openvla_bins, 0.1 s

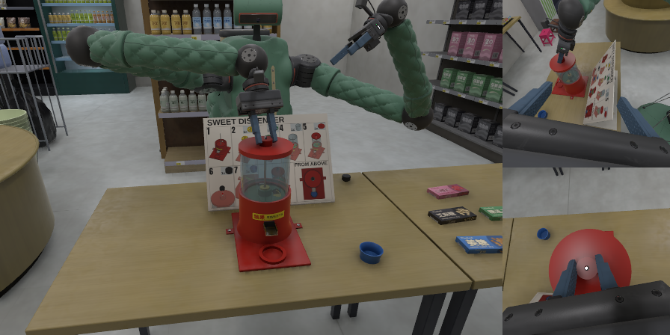R 38 -74 818, 18 98 -11, -94 14 -30, 31. L 277 -339 971, -74 67 -7, -16 -8 98, 110. Camera 556, -1 -91 -42

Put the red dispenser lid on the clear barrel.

128 129 128 128 128 128 49 128 128 128 128 128 128 255
